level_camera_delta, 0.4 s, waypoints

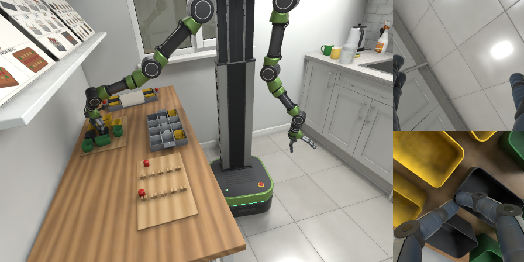R -652 624 1117, 0 100 0, 86 0 -51, 12, tips 0 -8 145, 12 5 144, -12 37 147. L 624 943 1180, 44 87 -24, -75 50 43, 126, tips 0 75 145, 12 -74 147, -12 -74 147. Base. Camera 1539, -5 53 85, 100 10 0

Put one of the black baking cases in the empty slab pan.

R501486500500500500488t500503499i500497498m500500500 L500500500 B500500500
